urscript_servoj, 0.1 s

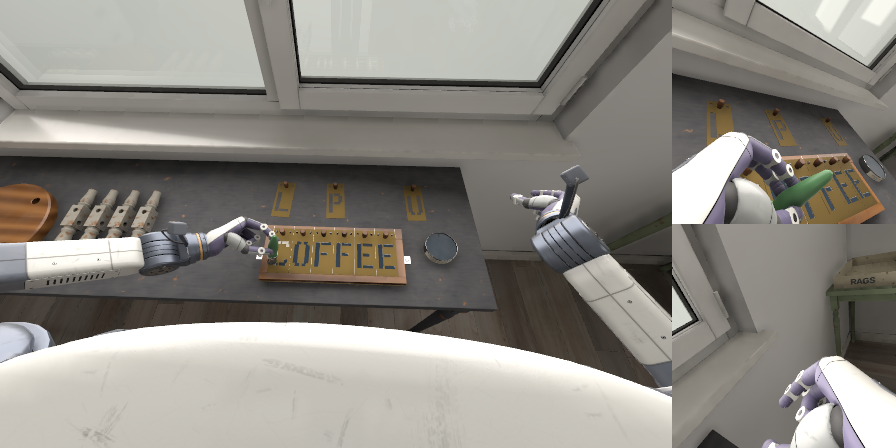R joints -14 55 -4 128 -3 -70 133, 498 -400 957, 74 20 -64, 26 -96 0, 21, tips 15 22 124, 15 72 125, 6 43 74, -10 40 66, -22 39 60. L joints 53 76 -106 114 36 16 94, 372 179 874, -16 -89 -44, -99 11 13, 14, tips 15 -31 124, 25 -60 126, 5 -61 125, -10 -43 56, -22 -42 51. Torso joints 745. Base. Head 4 60. Camera 116 5 1439, 50 4 -87, 7 -100 0
servoj([-0.2514, 0.9535, -0.0736, 2.2402, -0.0588, -1.2178, 2.3164]) # right
rq_move(199) # right
set_thumb([0.015, 0.022, 0.124]) # right
set_index([0.015, 0.072, 0.125]) # right
set_middle([0.006, 0.043, 0.074]) # right
set_ring([-0.010, 0.040, 0.066]) # right
set_little([-0.022, 0.039, 0.060]) # right
servoj([0.9204, 1.3225, -1.8493, 1.9907, 0.6361, 0.2814, 1.6358]) # left
rq_move(217) # left
set_thumb([0.015, -0.031, 0.124]) # left
set_index([0.025, -0.060, 0.126]) # left
set_middle([0.005, -0.061, 0.125]) # left
set_ring([-0.010, -0.043, 0.056]) # left
set_little([-0.022, -0.042, 0.051]) # left
set_torso([0.745])
set_base([0.000, 0.000, 0.0000])
set_head([0.0711, 1.0482])

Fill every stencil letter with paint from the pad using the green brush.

servoj([-0.2485, 0.9526, -0.0761, 2.2394, -0.0591, -1.2190, 2.3154]) # right
rq_move(200) # right
set_thumb([0.015, 0.021, 0.124]) # right
set_index([0.015, 0.073, 0.125]) # right
set_middle([0.006, 0.043, 0.075]) # right
set_little([-0.021, 0.039, 0.059]) # right
servoj([0.9223, 1.3247, -1.8508, 1.9937, 0.6353, 0.2764, 1.6370]) # left
rq_move(254) # left
set_thumb([0.016, -0.052, 0.117]) # left
set_index([0.022, -0.049, 0.122]) # left
set_middle([0.006, -0.053, 0.121]) # left
set_little([-0.021, -0.041, 0.052]) # left
